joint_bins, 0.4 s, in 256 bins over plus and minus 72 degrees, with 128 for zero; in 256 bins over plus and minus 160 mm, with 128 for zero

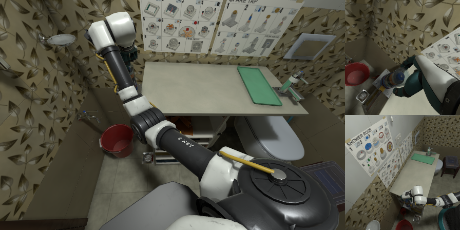R joints 67 -8 75 -19 -98 15, 681 -197 125, 0 0 -100, 95 -31 0, 65, tips 15 6 124, 24 87 125, 6 87 125, -10 41 64, -22 39 57. Torso joints 235. Base. Head -34 45. Camera 125 -47 474, 48 -39 -78, -55 -83 8

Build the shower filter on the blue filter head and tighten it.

134 146 124 192 120 67 174 128 128 128 128 128 128 128 128 128 128 128 130 128 128 130 128 128 128 128 128 128
